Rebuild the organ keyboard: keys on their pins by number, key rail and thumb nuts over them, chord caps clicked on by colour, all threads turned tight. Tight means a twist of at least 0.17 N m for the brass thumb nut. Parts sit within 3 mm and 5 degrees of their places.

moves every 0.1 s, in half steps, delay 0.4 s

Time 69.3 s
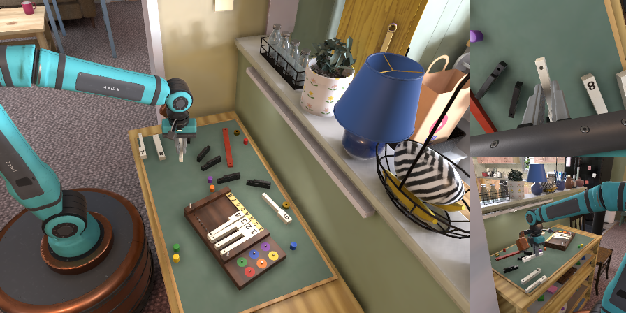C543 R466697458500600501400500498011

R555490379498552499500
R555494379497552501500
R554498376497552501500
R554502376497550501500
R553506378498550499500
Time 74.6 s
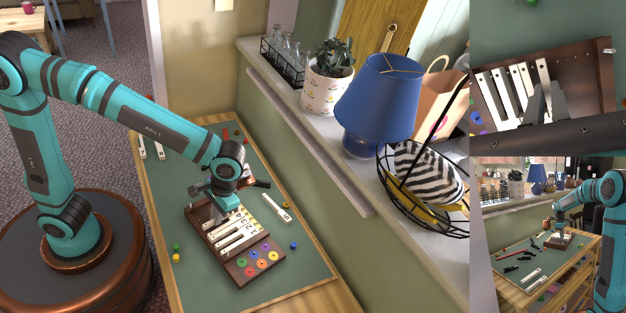C543 R497702392488599492442499581011

R498518499
R498516499
hold
hold
R499504502
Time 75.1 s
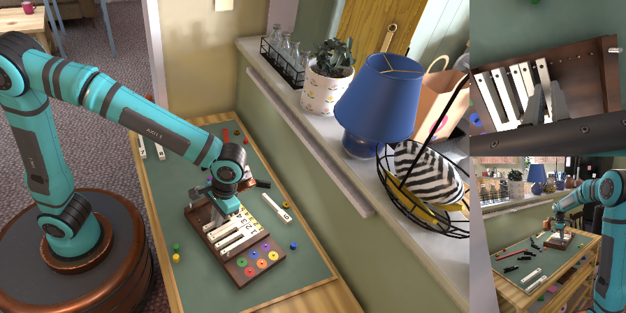C543 R497704392487599492442499581011

hold
hold
R500504500501500498505
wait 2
R497500501
hold
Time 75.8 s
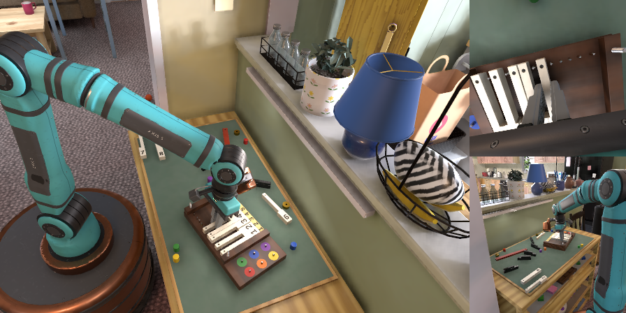C543 R497705392487599492442499581012

hold
hold
R499486502
R499472502
R501466503500496500500
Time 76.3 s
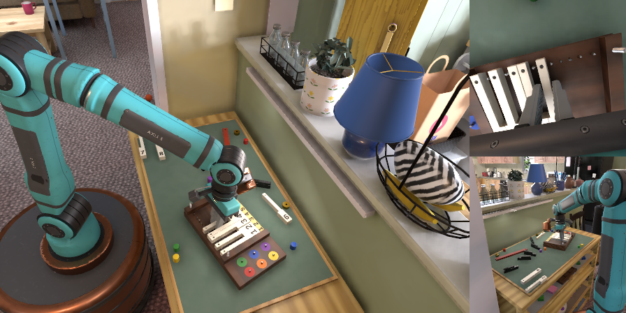C543 R497706392488599492442499581016

R505472503502492501500
R517478510502480501500
R530480516504470500500
R539482524507460500500
R544486527507456500507
R546488528508452498500
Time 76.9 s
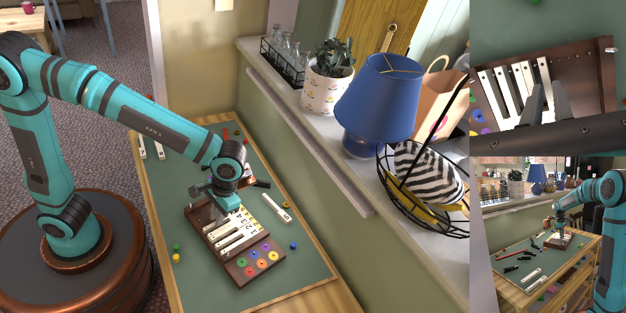C543 R498701392488599492440499580016

R548492529508450498500
R549492527508450498500
R549494527507450500500
R549496527505452499500
R548498529505450499500
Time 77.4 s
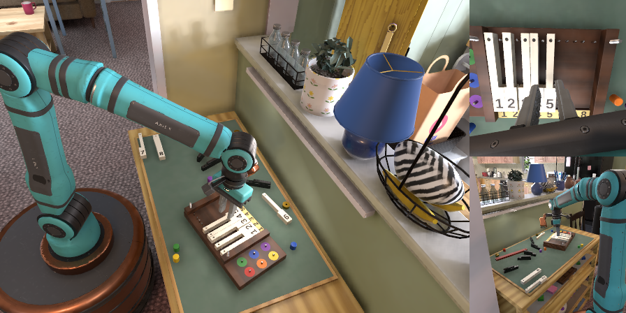C543 R506697397490599493419496558023

R548500529507450497500
R548500529507450497500
R549504527507452497500
R549504527505452499500
R549504527505450499500
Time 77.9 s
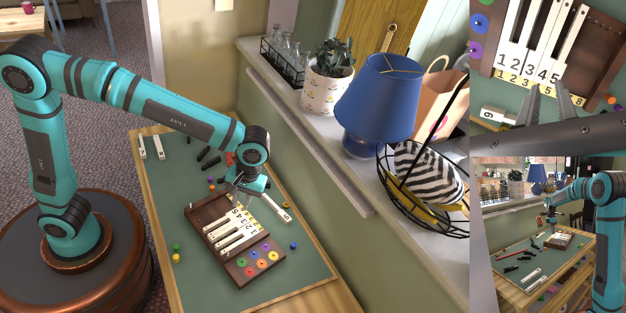C543 R517696403493600495403494525023

R548506529504450498500
R548506529505450496500
R546510528505450496500
R549512527505450496500
R547514526505452496500
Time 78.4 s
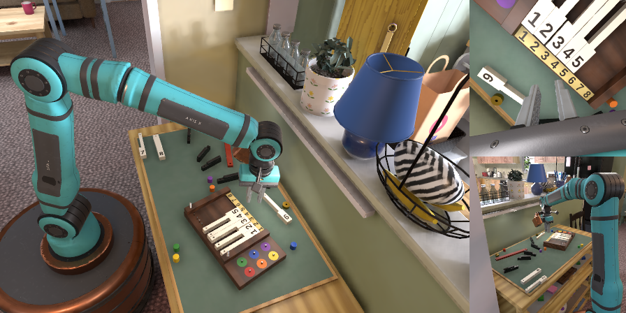C543 R527696409495600497401495489023

R544520524502456497500
R535524519502464497500
R522526514501474498500
R512522507501486498500
R503514502501494498500
